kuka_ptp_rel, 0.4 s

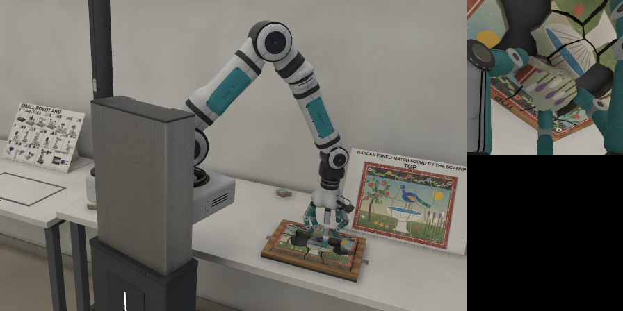R joints 40 32 118 1 30 -141, 412 -291 78, 0 1 -100, -18 98 1, 62, tips 0 -39 147, 90 -29 145, 23 32 146, -23 32 146, -89 -29 145. Torso joints 715. Base. Camera -769 -754 746, 77 54 -33, 59 -80 5

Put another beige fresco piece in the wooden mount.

PTP_REL {A1 6.58, A2 5.49, A3 -8.08, A4 -0.07, A5 2.39, A6 -1.08}
GRIP(47.4)
